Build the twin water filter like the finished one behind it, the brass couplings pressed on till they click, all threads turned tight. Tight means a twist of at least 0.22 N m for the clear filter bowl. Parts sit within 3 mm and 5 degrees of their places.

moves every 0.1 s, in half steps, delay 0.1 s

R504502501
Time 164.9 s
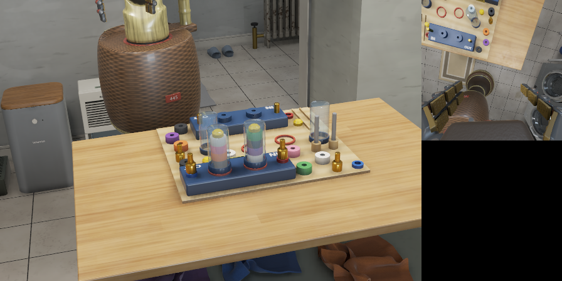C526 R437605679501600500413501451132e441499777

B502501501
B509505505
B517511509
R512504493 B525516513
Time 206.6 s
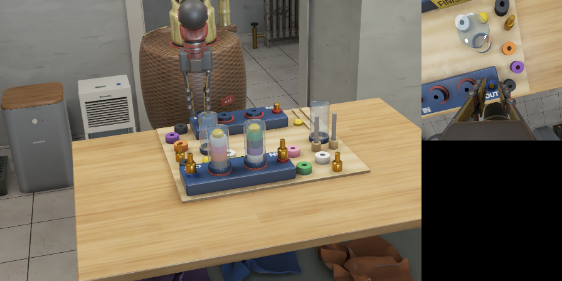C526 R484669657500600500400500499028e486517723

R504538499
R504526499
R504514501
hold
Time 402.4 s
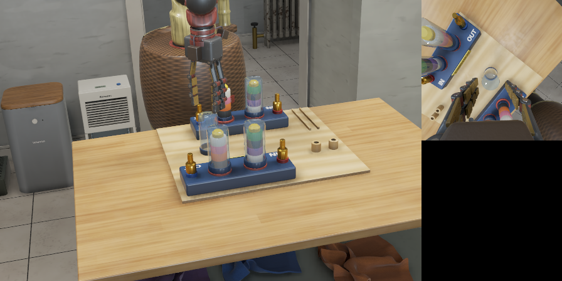C526 R491652629500600500421500562068e489521715

hold
hold
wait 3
R505530497
R505558495
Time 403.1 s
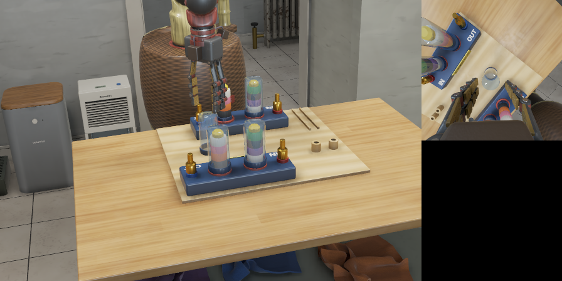C526 R491652629500600500422500562068e489521715

R507576496
R505570495
R504556501
R503538503
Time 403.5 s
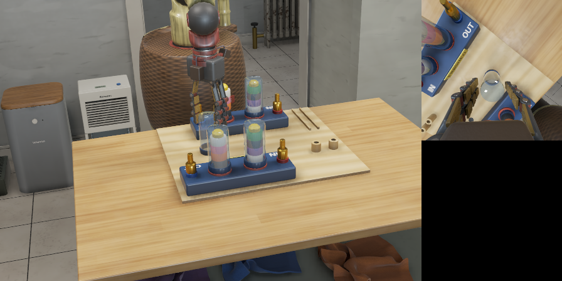C526 R492667628500600501422499562068e490527708

R503520503
hold
hold
hold
R504502499500500500482
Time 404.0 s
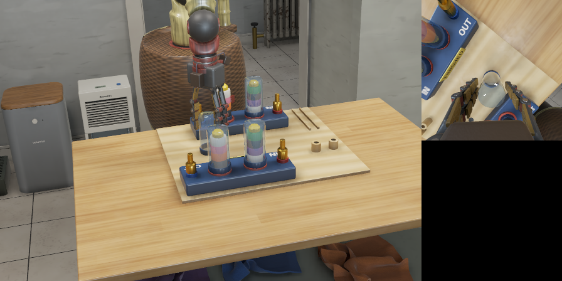C526 R492670629500600500422500562068e490529706

hold
hold
hold
hold
hold
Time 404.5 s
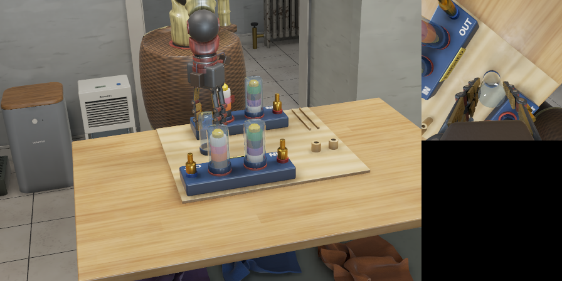C526 R492670629500600500422500562054e490529706

hold
hold
R504502499500500500496
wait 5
R505476505500494502500
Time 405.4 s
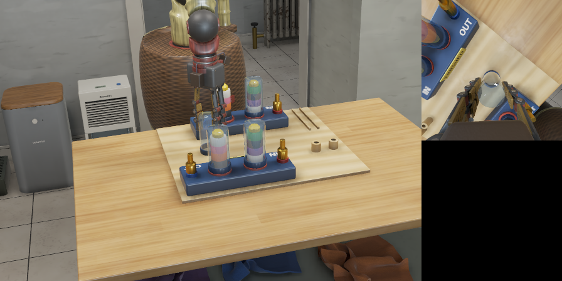C526 R492670628500600500422500562053e490529706

R507446512500486502500
R512418519500480500500
R512406526502478500500
R514402526502478500500
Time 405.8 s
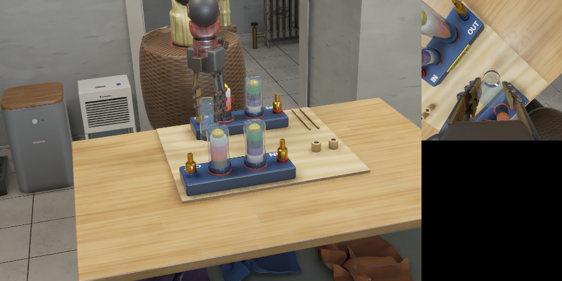C526 R493658632500600499415501553053e490523713

R515408524502476500500
R513422522502476500500
R510436517502480500500
R509454513502488500500
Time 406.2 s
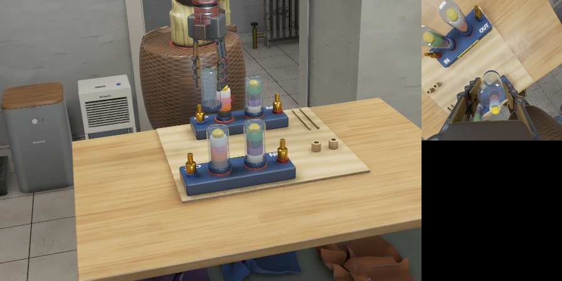C526 R494639637500600499408501538053e489513725

R507470506
R505488503
hold
hold
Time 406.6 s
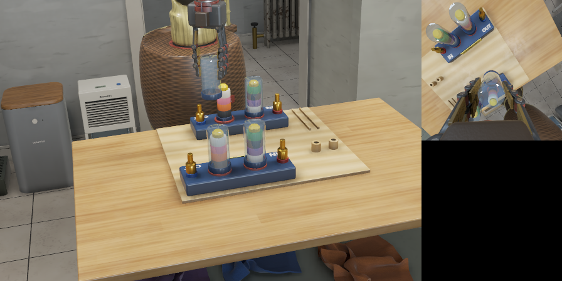C526 R495633638500600500406500535053e489511730

R513500524501486502500
R523496549501472502500
R531492567500466500500
R532492573500466500500
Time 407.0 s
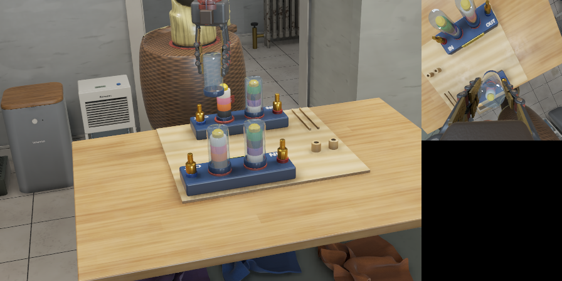C526 R497632645499600500403500523053e490509734

R529494567502468500500
R526498556502474500500
R522502538502484500500
R515502524
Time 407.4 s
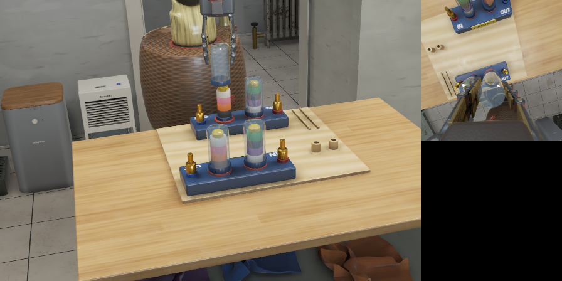C526 R502631658500600499400500502053e490505745

R510502511
R505502503
hold
hold
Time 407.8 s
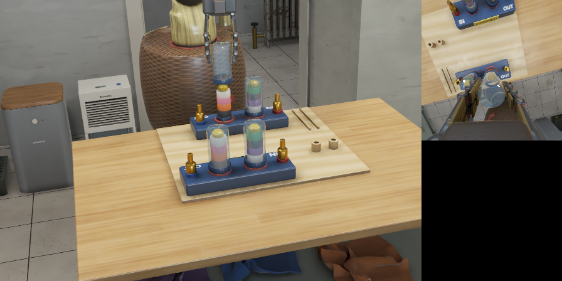C526 R503631661500600500400500501053e490504748

hold
R506526501
R506554501
R504574501
R505576497
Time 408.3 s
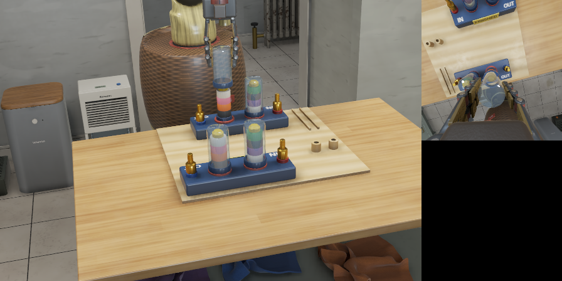C526 R503636661500600500400500501053e491506745

R504576499
R504572501
R504556501
R504538501
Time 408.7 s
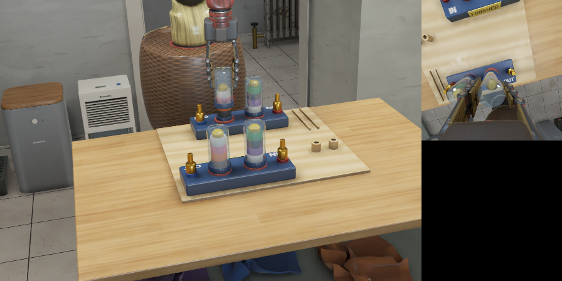C526 R503651661499600500400499501053e492510737

R504518499
hold
hold
hold
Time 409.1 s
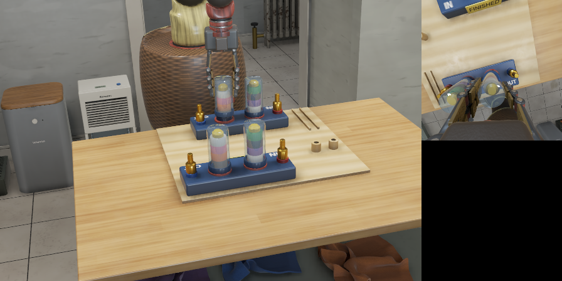C526 R503656661499600500400499501053e493512734

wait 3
R502506500
R502508500500502500500
R502510500500516500500
R504510499500530500500
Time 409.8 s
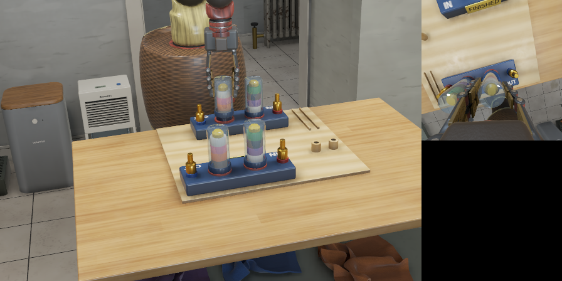C526 R502657661500600500400500501053e493512734

R504510499500538500500
R504510499500540500500
R504512501500540500500
R504510499500536500500
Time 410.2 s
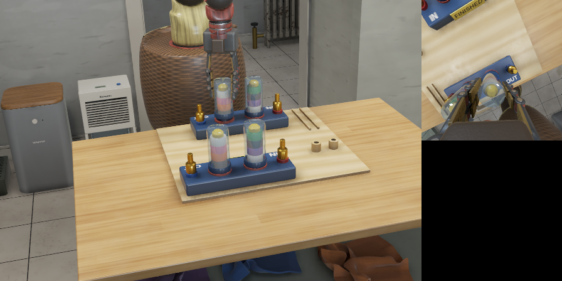C526 R502658661500600500403500526053e493513733

R505508497500522500500
hold
R505508497500502500500
hold
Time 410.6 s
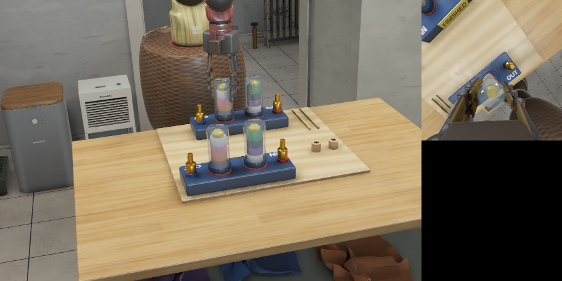C526 R502658661500600500409500542053e493513732

hold
R505506497500526500500
R505506497500556500500
R505506497498580500500
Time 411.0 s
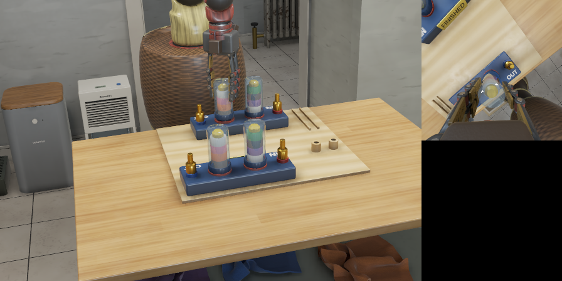C526 R502658661500600500413499549053e493513732

R505506497498592500500
R505506497498596500500
R505506497498598500500
R505506497498598500500
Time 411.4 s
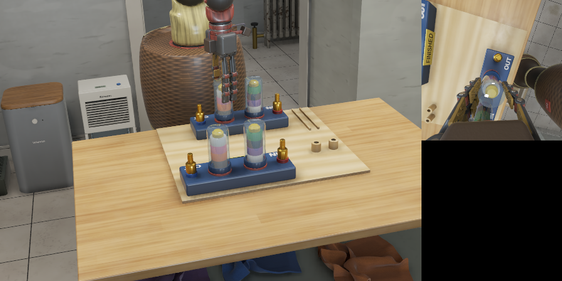C526 R502658661500600501458499591053e493513732

R505506497498598500500
R505504497498598500500
R505504497496598499500
R503504497496598501500
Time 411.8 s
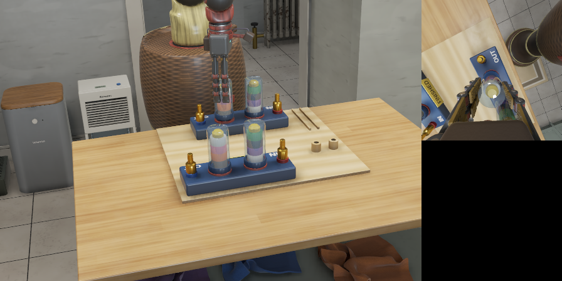C526 R502658661500600501527499596053e493513732

R503504497498596501500
R502504499498582501500
R502504499498562501500
R502502499498534501500
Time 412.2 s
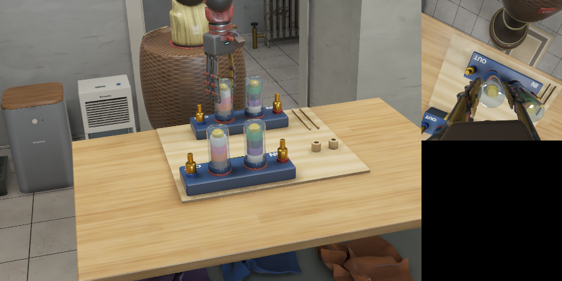C526 R502658661500600501580499560053e493513732

hold
R502502499500502502500
hold
hold
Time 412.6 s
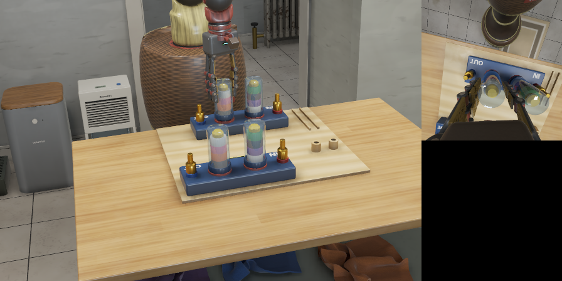C526 R502658661501600501588499547053e493513732

R502504499500500502510
R502504499500500502508
hold
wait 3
R506502499500496502500
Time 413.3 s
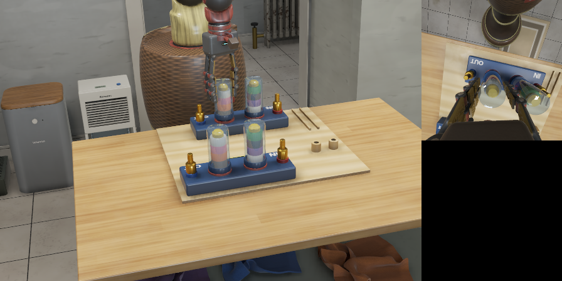C526 R502659661500600500589500546060e493513732

R506502501500472502500
R506502501500444500500
R504502501502416500500
R502502499502398500500
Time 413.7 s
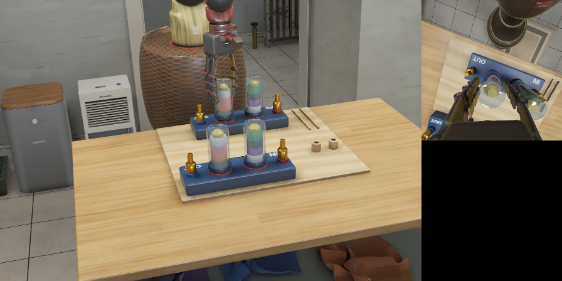C526 R502659661500600500578500563061e493513732

R504504499502390500500
R504504499500390500500
R504502499500390502500
R504502501500390502500
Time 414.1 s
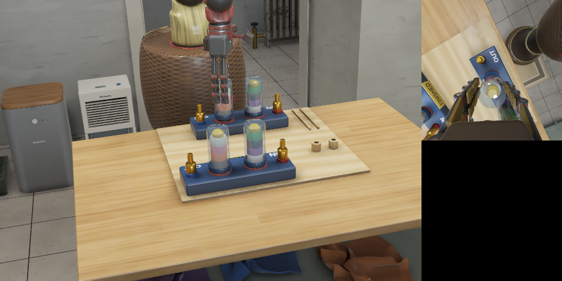C526 R502659661500600500512500599061e493513732

R504502501502388500500
R504502501502388500500
R504502499501390502500
R504504499500390502500
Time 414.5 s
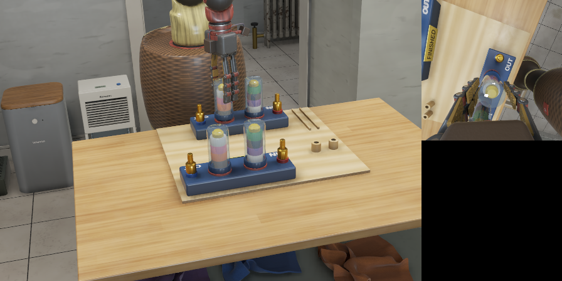C526 R502658661500600500437500578061e493513732

R504504499502388500500
R502502500502388500500
R502502499502390500500
R504502499500390502500
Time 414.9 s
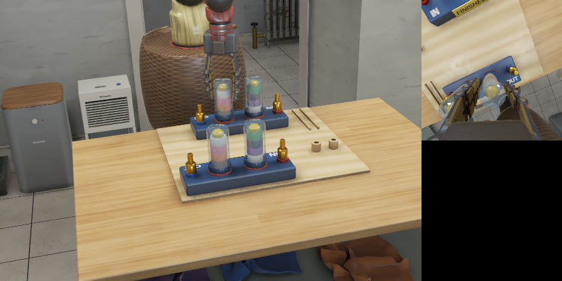C526 R502659661500600500400500508061e493513732

R504504499500390502500
R504502501500388500500
R504502499502388500500
R504502499501390502500
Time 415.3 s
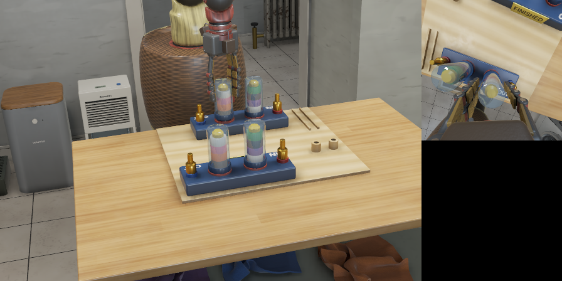C526 R502659661500600500425500434061e493513732

R504504499500390502500
R504504499500390500500
R504502499502388500500
R504502499501388502500
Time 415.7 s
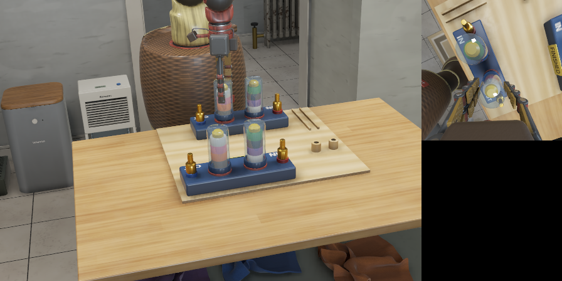C526 R502659661500600500495500400061e493513732

R504502499500390502500
R504502499500390500500
R504502499502388500500
R504502499502392500500
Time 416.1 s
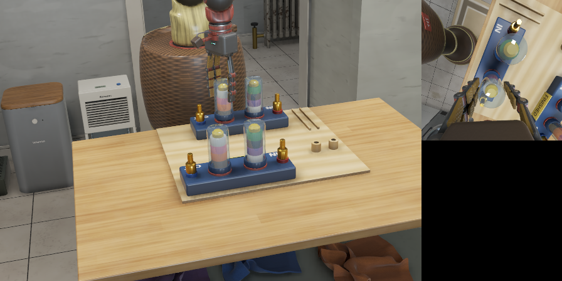C526 R502659661500600500569500428061e493513732

R504502499500412500500
R504502501500436500500
R504502501500466502500
R504504499500488502500
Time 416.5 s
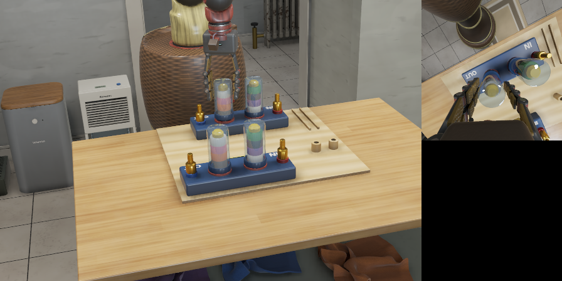C526 R502658661500600500599500484061e493513732

R504504499
hold
R504502499500500500490
hold
hold
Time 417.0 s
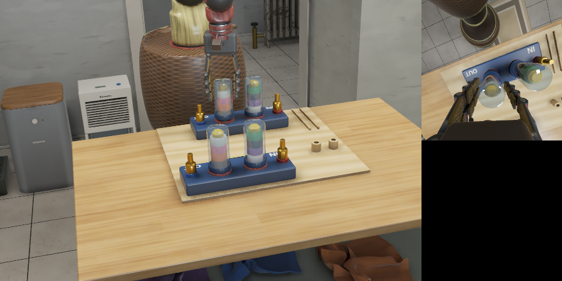C526 R502659661500600500599500489061e493513732

hold
hold
hold
hold
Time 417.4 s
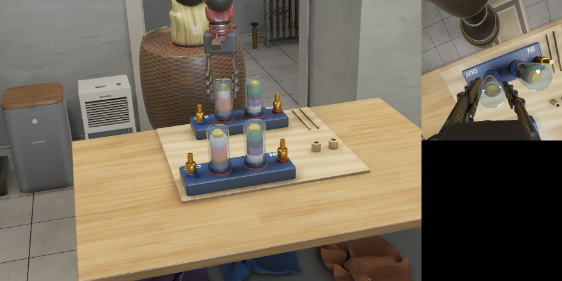C526 R502659661500600500599500489053e493513732

hold
R504502499500506500497
R504502499500528500500
R504502499500556500500
R504502499500584500500
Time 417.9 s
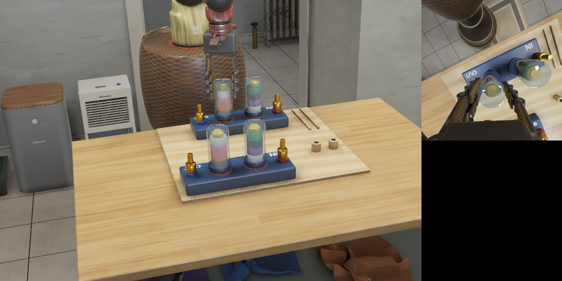C526 R502659661500600500597500476053e493513732

R504502499500602500500
R504502499500610500500
R504504499498612500500
R504502499498612500500
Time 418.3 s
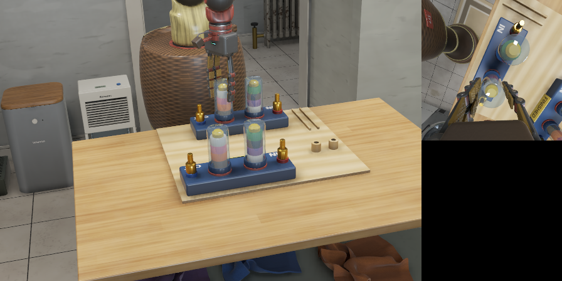C526 R502659661499600500556501417053e493513732

R504502499499612498500
R504504499499612498500
R504504499498612500500
R504504499498612500500
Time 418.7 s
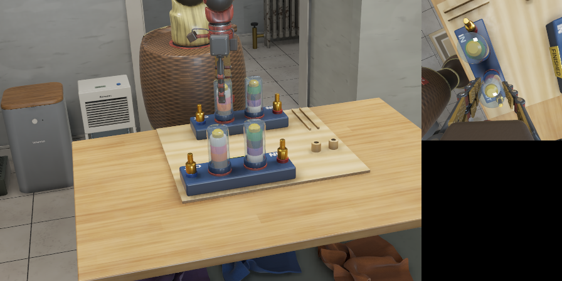C526 R502659661500600501479501402053e493513732

R504504499498612500500
R505502497498612500500
R505502497498610500500
R505504497498610501500
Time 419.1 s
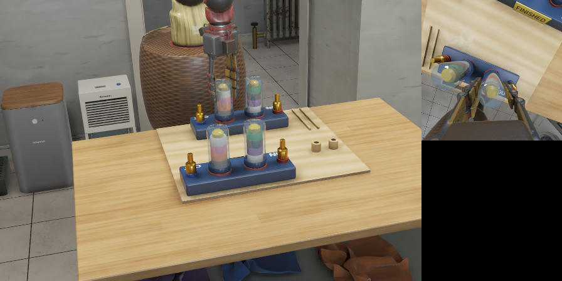C526 R502659661500600501415501448053e493513732

R505504497498612501500
R505502497498612501500
R505502497498612500500
R504502499498612501500
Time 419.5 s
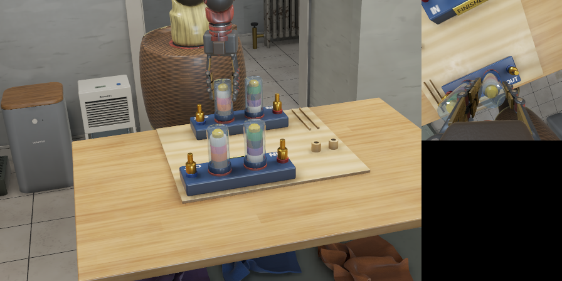C526 R502659661500600501403500525053e493513731

R504502499498612501500
R502502499498612501500
R502502499498612500500
R502502499498612500500
